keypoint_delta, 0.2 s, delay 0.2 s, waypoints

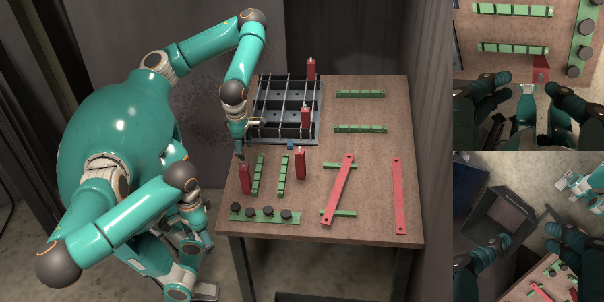R -209 1008 730, 0 100 0, -53 0 85, 39, tips 0 -29 146, 12 27 147, -12 27 147. L -104 1087 1118, 1 100 6, -19 6 -98, 39, tips 0 28 145, 12 -28 146, -12 -28 147. Base. Camera 1267, -10 69 71, 99 14 0

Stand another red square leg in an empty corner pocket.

R500500500502501497497501505t500500500i500500500m500500500 L493516484496500497497500506t500500500i500499500m500500500 B500500500
